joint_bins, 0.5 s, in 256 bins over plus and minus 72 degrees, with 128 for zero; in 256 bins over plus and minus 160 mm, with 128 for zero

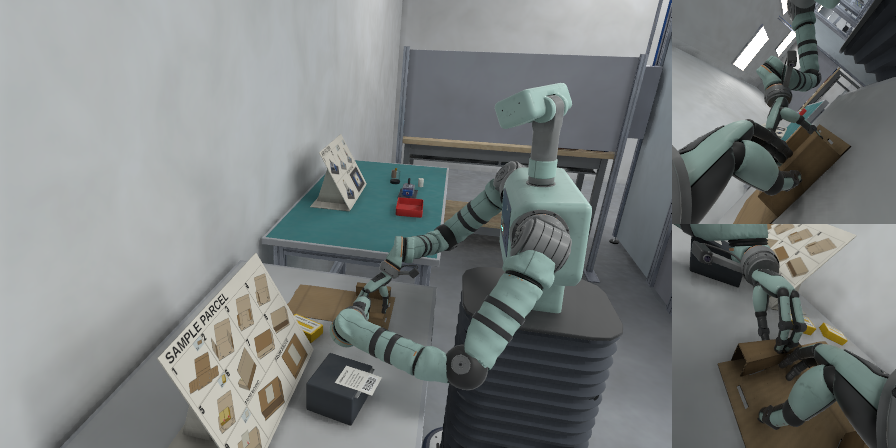R joints 38 19 -51 104 46 -79 66, 417 58 16, -8 22 -97, 87 49 4, 52, tips 13 9 105, 22 78 105, 3 71 105. L joints 25 35 -23 85 136 -81 -59, 434 117 35, 0 -61 -79, 0 79 -61, 20, tips 12 -25 104, 18 -57 106, 4 -59 106. Torso joints 289. Base. Camera 264 1248 787, 21 -90 -38, -97 -23 2

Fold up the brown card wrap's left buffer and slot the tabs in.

123 124 130 131 118 118 143 170 128 127 128 124 122 129 128 128 128 129 133 130 135 131 128 134 55 128 131 129 128 129 128 128 130 127 128 128 128 128
